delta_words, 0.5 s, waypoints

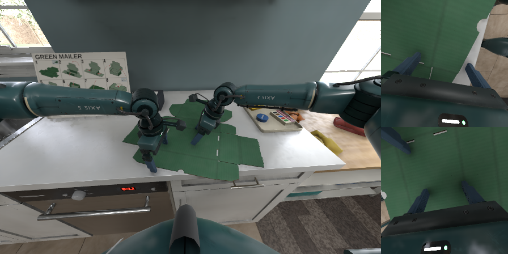R 23 364 390, -41 91 9, 21 0 98, 80. L -110 367 290, 1 100 4, -17 4 -98, 110. Base. Head -2 40. Camera 1297, 0 64 77, 100 0 0

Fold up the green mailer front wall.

R down 15 tipaway 0 L right 3 away 13 tipaway 0 B500500500 E501500
